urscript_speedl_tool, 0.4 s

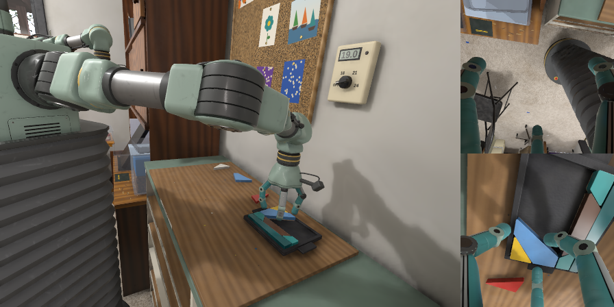R 168 328 545, 0 100 0, -96 0 -29, 64, tips 0 -49 147, 17 10 147, -46 26 147. L -543 78 980, 0 100 0, 91 0 -41, 142, tips 0 82 147, 71 -41 147, -71 -41 147. Base. Camera 374, 2 29 96, 100 -8 0

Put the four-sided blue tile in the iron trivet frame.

speedl(in_tool([-0.100, 0.006, -0.059, 0.00, 0.00, 0.52]), a=5) # right
rq_move(140) # right
set_thumb([0.000, 0.000, 0.000]) # right
set_index([0.000, 0.000, 0.000]) # right
set_middle([0.000, 0.000, 0.000]) # right
speedl(in_tool([0.000, 0.000, 0.000, 0.00, 0.00, 0.00]), a=5) # left
rq_move(0) # left
set_thumb([0.000, 0.000, 0.000]) # left
set_index([0.000, 0.000, 0.000]) # left
set_middle([0.000, 0.000, 0.000]) # left
set_base([0.000, 0.000, 0.000])
